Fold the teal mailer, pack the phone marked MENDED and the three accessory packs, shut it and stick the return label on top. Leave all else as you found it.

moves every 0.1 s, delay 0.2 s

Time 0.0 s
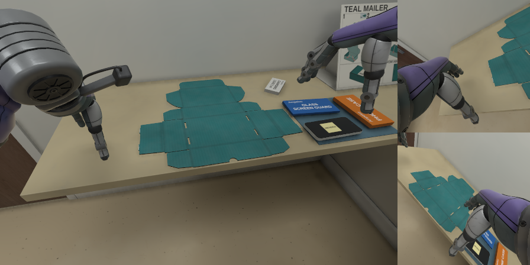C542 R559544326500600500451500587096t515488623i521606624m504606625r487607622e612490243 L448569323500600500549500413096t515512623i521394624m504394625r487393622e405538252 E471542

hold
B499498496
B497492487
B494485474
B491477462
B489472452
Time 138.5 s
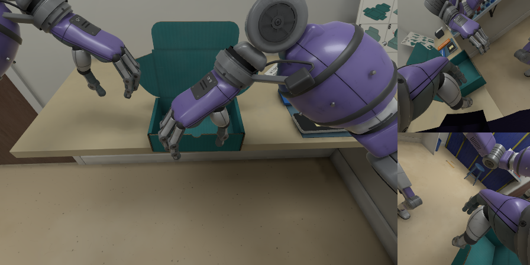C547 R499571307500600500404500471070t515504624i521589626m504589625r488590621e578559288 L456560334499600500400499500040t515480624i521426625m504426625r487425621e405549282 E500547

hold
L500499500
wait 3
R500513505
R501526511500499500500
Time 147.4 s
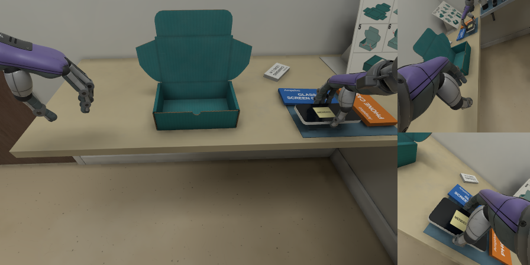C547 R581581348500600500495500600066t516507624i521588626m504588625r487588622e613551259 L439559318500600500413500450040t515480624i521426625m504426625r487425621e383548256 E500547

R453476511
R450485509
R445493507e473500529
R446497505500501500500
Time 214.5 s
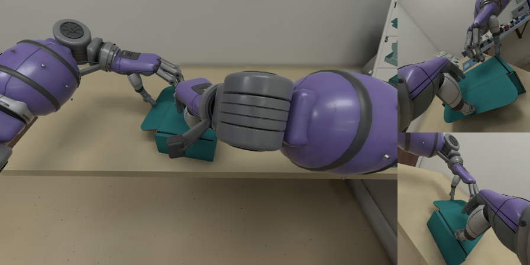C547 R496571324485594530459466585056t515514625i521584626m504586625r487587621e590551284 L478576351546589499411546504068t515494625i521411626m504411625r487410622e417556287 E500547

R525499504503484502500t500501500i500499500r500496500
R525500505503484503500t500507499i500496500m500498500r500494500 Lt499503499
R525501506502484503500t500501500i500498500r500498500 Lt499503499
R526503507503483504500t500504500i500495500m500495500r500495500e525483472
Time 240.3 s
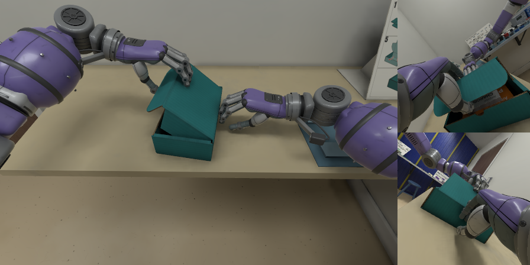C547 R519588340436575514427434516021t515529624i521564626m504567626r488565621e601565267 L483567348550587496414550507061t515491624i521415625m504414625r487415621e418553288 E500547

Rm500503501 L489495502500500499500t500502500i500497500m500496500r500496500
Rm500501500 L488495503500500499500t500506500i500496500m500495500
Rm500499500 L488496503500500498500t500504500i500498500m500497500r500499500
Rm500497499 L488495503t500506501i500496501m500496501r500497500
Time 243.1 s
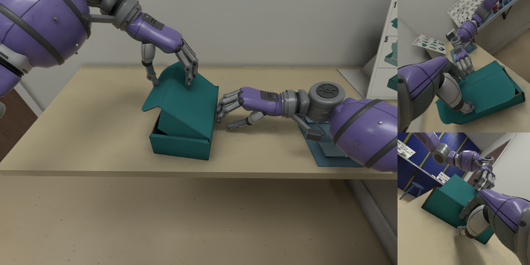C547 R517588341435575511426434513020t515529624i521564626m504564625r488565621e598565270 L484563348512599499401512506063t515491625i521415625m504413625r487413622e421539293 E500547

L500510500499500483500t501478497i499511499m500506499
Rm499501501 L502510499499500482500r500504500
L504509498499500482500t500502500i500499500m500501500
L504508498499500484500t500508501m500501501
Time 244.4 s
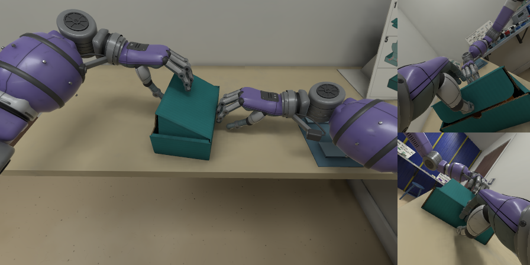C547 R517588341435575511426434513020t515529624i521564626m504563625r488565621e598565269 L485569348549587497413549506056t514491624i521420625m504420625r487421622e417556287 E500547

L500509500499500499500
Rm500505502 L500508500
L500508500500500500500
hold
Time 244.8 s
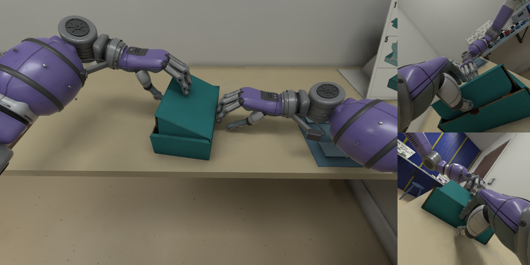C547 R518588341435575511426434513020t515529624i521564626m504563625r488565621e598565269 L485572348550587497414550505048t514486624i521424625m504422625r487425622e417557287 E500547

hold
Lt501493499i500504499m500504499r500504500
hold
Li500502500r500502500
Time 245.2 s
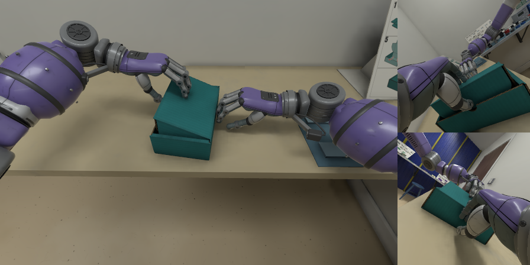C547 R518588341435575511426434513020t515529624i521564626m504564625r488565621e598565269 L484574348550587497414550505048t515485624i521424625m504422625r487425622e417557286 E500547

L500500500500500503500t501496500i500499501m500500501r500499500
Rm501505501 L499500500500500505500t500501501i500495501m500496501r500494500
L498501501500500506500t500503500i500494500m500495500r500494500
L498501501500500506500i500495500r500493500
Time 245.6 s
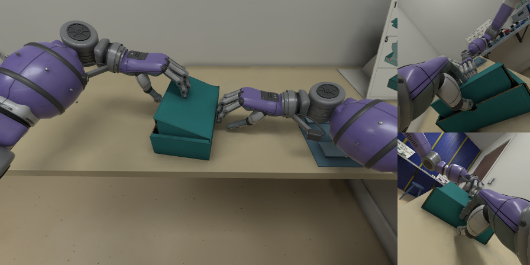C547 R518588341435575511426434513020t515529624i521564626m504564626r488565621e598565269 L484574348549587497413549505044t515484624i521426625m504424625r487427622e417557286 E500547

L498500501500500506500t501504500i500495500m500495500r500493500
Rm499502500 L498501501500500506500t501503500m500497500r500495500
L497501501500500506500t500505500i500495500m500495500r500495500
Rm499501500 L497503501501500507500t500502500i500497500m500497500
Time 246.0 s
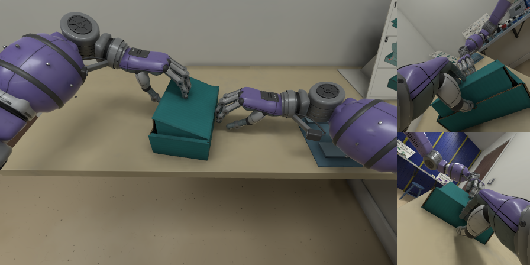C547 R517588341435575511426434513021t515529624i521564626m505567626r488565621e598565269 L483574348540591497409540505056t515489624i521418625m504418625r487418622e417554288 E500547

Rm499500500 L497507501501500506500t500503500i500496500m500496500r500496500
L497510501500500506500r500498500
Rm500499500 L497511501500500505500
L499510501500500505500
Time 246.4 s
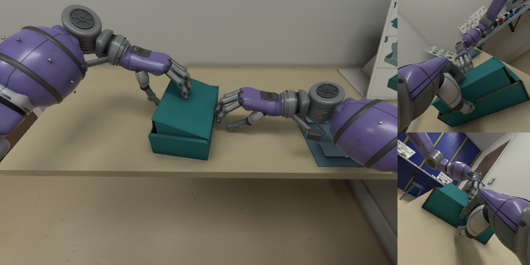C547 R517588341435575511426434513021t515529624i521564626m504567626r488565621e598565270 L482575349533594498406533506063t515492624i521414625m504413625r487414622e417553288 E500547

Rm501499500 L499511500500500504500
Rm500499500 L500509500500500503500i500501500m500501501
Rm500499500 L500506500500500502500
Rm500499500 Lm500502501
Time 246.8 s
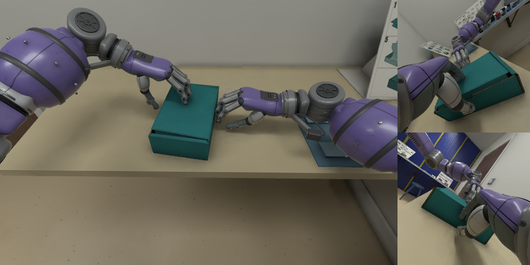C547 R517588341435575511426434513021t515529624i521564626m504566626r488565621e598565270 L481579349527596498404527506066t515493624i521413625m504412625r487413622e417553288 E500547

hold
hold
L500503500m500502500
L500504500
hold
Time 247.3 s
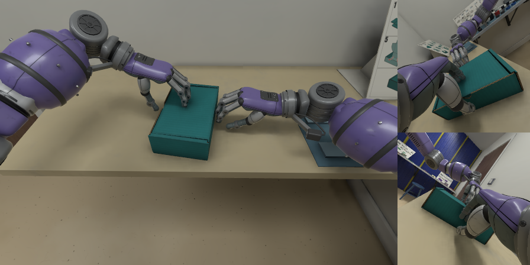C547 R517588341435575511426434513020t515529624i521564626m504565625r488565621e598565270 L481580349526597499404526506066t515493624i521413625m504412626r487413622e417553288 E500547

R501499500500500499500t500499500i500501500m500501500r500501500 L500502500
R508493499500500497500 L500496500
R515485498499500494500t500498500i500502500m500502500r500502500 L500489500
R517475496498500492500e516474499 L500482500
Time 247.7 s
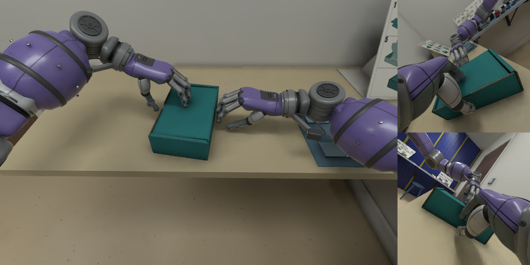C547 R518587340437576511425436513021t515529624i521565626m504565625r488565621e599564269 L481580349526597498404526506065t515493624i521413625m504413625r487413622e417553288 E500547

R512469494498500491500t500498500i500502500m500502500r500502500e515470501 L500480500
R508466494498500490500 L500481500m500499500
R506469495499500491500 L500483500e499488504
R504481497499500495500 L500489500
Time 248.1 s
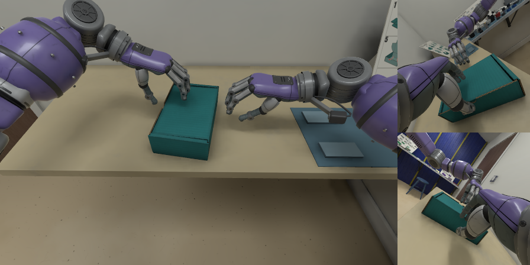C547 R524577339445583510418444514025t515527624i521566626m504567625r487567621e604556269 L480574349526597498404526506065t515493624i521413625m504414625r487413622e417550289 E500547

hold
hold
hold
R500497500 L500498500
R500491500e494507500 L500492500e508502500
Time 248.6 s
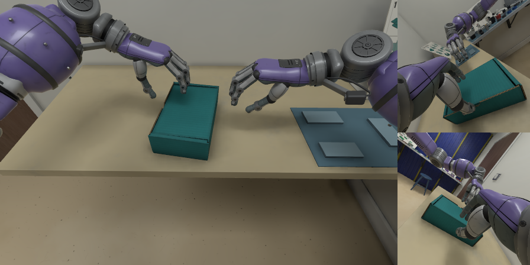C547 R525571337451586509415450515026t515526624i521567626m504568626r487568621e606549270 L480570349526597498404526506065t515493624i521413625m504413625r487413622e417547290 E500547

R500483500501500499500e489509499 L500483500e513498499
R500478500e486505499 L500477500e515491499
R500473500e486499500 L500473500501500501500e514485500
R500474500e487494501 L500474500e512483500
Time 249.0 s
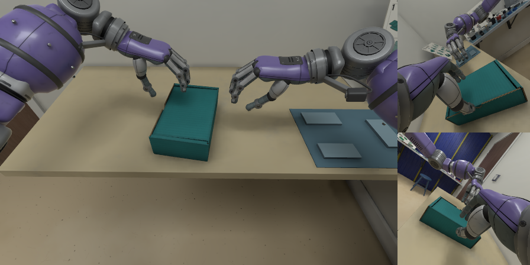C547 R525570338451587509415450515026t515526624i521567626m504568626r487568621e604554270 L481569349526597498404526506065t515493624i521413625m504413625r487413622e419550290 E500547

R500475501e489491501 L500474500e510481499
R500479500e490490500 L500479500e508482499
R500479500e491489500 L501479500e509482499
R500479500e491488500 L500479500e508481499
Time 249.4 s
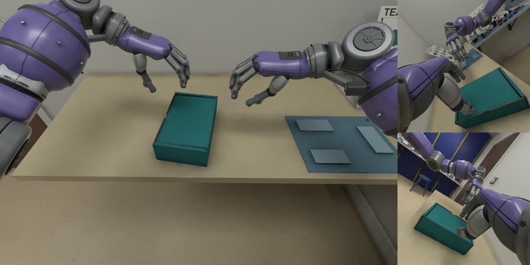C547 R525568341451587509415450515026t515526624i521567626m504568626r487568621e598561273 L480567352525597499403525506065t515493624i521413625m504413625r487413622e425551293 E500547

R500479500e490488500 L500479500e508481499
R500480500e488489500 L500480500e509482499
R500485500e488490499 L500485500499500500500e510484498
R499492500e488496499 L500492500e509490498
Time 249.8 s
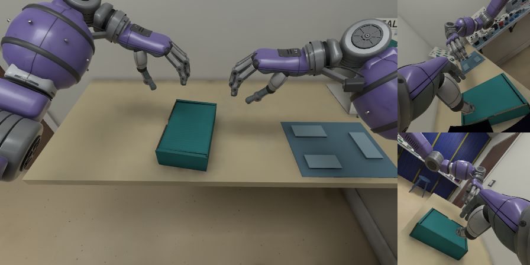C547 R525568343451587509415450515026t515526624i521567626m504568626r487568621e594565275 L480567354525597499403525506065t515493624i521413625m504413625r487413622e429552294 E500547

R500498501e491501500 L500498500e506497499
R500502500499500500500
R500500500 L500500500
hold
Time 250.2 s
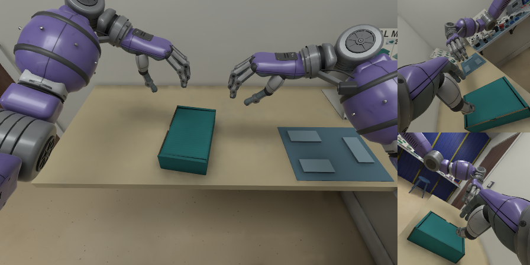C547 R525571344451587509415450515026t515526624i521567626m504568626r487568621e590570275 L481570355525597498403525506065t515493624i521413625m504413625r487413622e431556295 E500547

hold
B501498498
B505493492
B509486483
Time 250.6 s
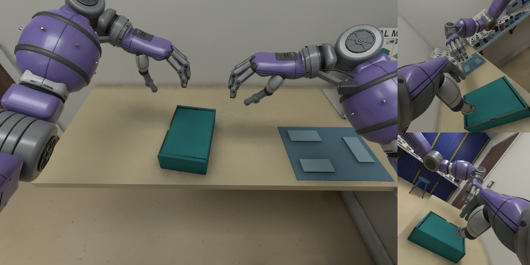C547 R525570344451587508415450515026t515526624i521567626m504568626r487568621e590570276 L481570355525597498403525506065t515493624i521413625m504413625r487413622e431556295 E500547

B513478473
B516472466
B519468461
B520465458
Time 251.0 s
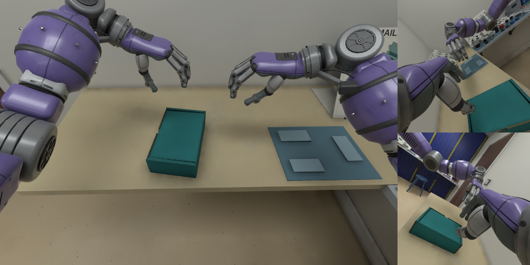C547 R526570344451587509414450515026t515526624i521567626m504568626r487568621e591570276 L481569355525597499403526506065t515493624i521413625m504413625r487413622e432556295 E500547

B520465457
B520466458
B519468461
B516473467
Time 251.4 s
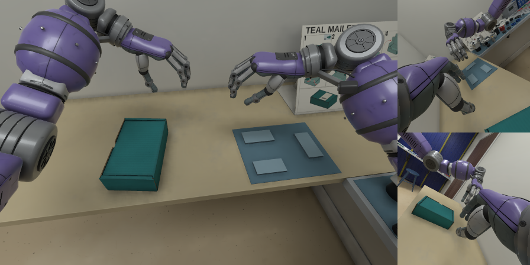C547 R525570344451587509415450515026t515526624i521567626m504568626r487568621e590570275 L480570355525597498403525506065t515493624i521413625m504413625r487413622e431555294 E500547

B512479474
B508486483
L498499499 B504493492
hold
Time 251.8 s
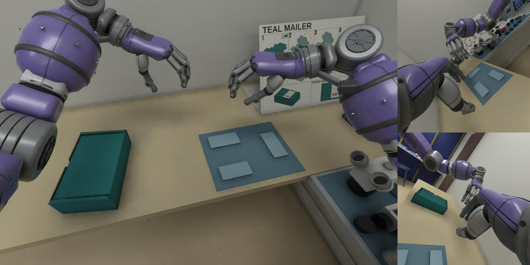C547 R525571344451587508415450515026t515526624i521567626m504568626r487568621e591570275 L480570355525597498403525506065t515493624i521413625m504413625r487413622e432555295 E500547

hold
hold
hold
hold
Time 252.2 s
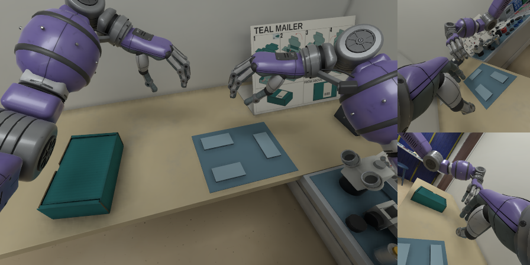C547 R525570344451587509415450515026t515526624i521567626m504568626r487568621e590570276 L481569355525597499403525506065t515493624i521413625m504413625r487413622e431555295 E500547

E495499
E474495
E442490
E406484
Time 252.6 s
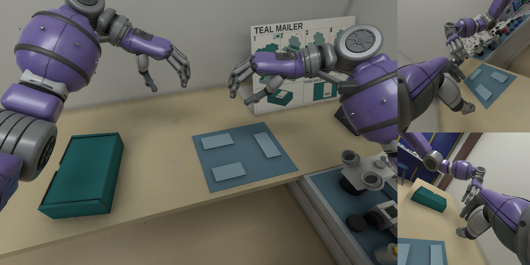C547 R525570344451587508415450515026t515526624i521567626m504568626r487568621e590570276 L480569355525597499403525506065t515493624i521413625m504413625r487413622e431555295 E500547

E377480
E361477
E359477
E373479
